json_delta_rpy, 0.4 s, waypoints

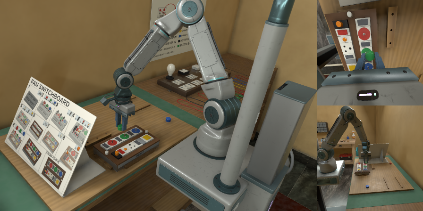R 423 163 935, 0 1 -100, 100 -1 0, 27. Base. Camera -274 821 1578, 53 -69 -48, -75 -65 10

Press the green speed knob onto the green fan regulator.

{"arm": {"position": {"x": -14.4, "y": -8.8, "z": -15.3}, "rotation": {"roll": -0.1, "pitch": 0.0, "yaw": -0.5}, "grip": 0.00}, "base": {"forward": 0.2, "left": 0.0, "turn_left": 0.0}}
